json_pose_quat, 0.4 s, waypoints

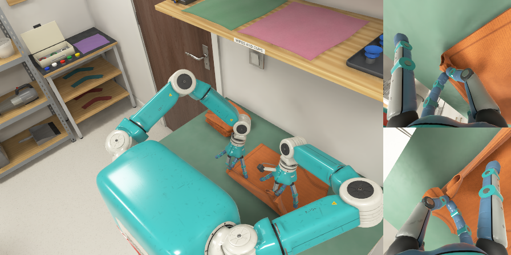R 381 -157 907, -26 3 -97, 96 -8 -26, 0, tips 0 -5 123, 81 0 120, 0 7 123, -75 0 122. L 391 88 852, -33 4 -94, 94 4 -33, 0, tips 0 7 123, 81 0 120, 0 -6 123, -81 0 120. Base. Camera -205 -507 1895, 43 59 -68, 72 -68 -14
{"right": {"position": [0.381, -0.157, 0.907], "rotation": [0.100, -0.729, -0.672, 0.084], "gripper": 0.000, "thumb": [0.000, -0.005, 0.123], "index": [0.081, 0.000, 0.120], "middle": [0.000, 0.007, 0.123], "ring": [-0.075, 0.000, 0.122]}, "left": {"position": [0.391, 0.088, 0.852], "rotation": [0.135, -0.684, -0.710, 0.101], "gripper": 0.000, "thumb": [0.000, 0.007, 0.123], "index": [0.081, 0.000, 0.120], "middle": [0.000, -0.006, 0.123], "ring": [-0.081, 0.000, 0.120]}, "base": [0.000, 0.000, 0.000]}

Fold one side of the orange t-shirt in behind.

{"right": {"position": [0.420, -0.160, 0.898], "rotation": [0.122, -0.725, -0.669, 0.107], "thumb": [0.000, 0.025, 0.096], "index": [0.085, 0.000, 0.117], "middle": [0.000, -0.033, 0.081]}, "left": {"position": [0.403, 0.086, 0.849], "rotation": [0.166, -0.664, -0.719, 0.123], "thumb": [0.000, -0.025, 0.096], "index": [0.085, 0.000, 0.117], "middle": [0.000, 0.033, 0.081], "ring": [-0.085, 0.000, 0.117]}}
